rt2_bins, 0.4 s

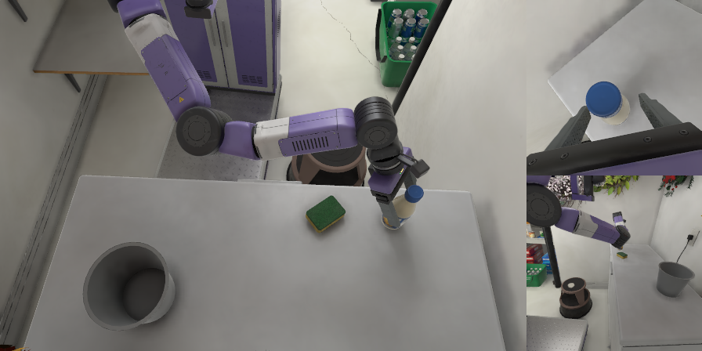R 633 673 889, 22 46 -86, 90 -43 0, 86. Camera 983 429 1666, -44 -10 -89, -16 99 -4

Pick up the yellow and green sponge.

0 118 106 162 128 128 128 55
